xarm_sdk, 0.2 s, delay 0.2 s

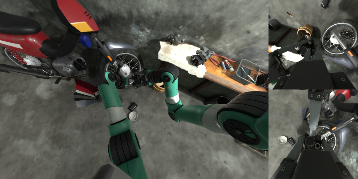R 360 -286 52, 66 8 -75, 56 -72 42, 61. L 383 -259 64, -10 -55 -83, 92 27 -29, 17. Base. Camera 229 -48 578, 19 -31 -93, -86 -51 0
right.set_servo_cartesian([360.2, -286.0, 52.3, 150.6, -31.2, 54.1])
right.set_gripper_position(643)
left.set_servo_cartesian([382.9, -258.5, 64.4, -161.0, 28.9, 115.7])
left.set_gripper_position(177)
base.move(0.0, 0.0, 0.0)

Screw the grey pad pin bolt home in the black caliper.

right.set_servo_cartesian([360.1, -286.0, 54.1, 150.5, -31.2, 54.3])
right.set_gripper_position(542)
left.set_servo_cartesian([383.8, -260.4, 61.0, -145.6, 2.4, 166.8])
left.set_gripper_position(176)
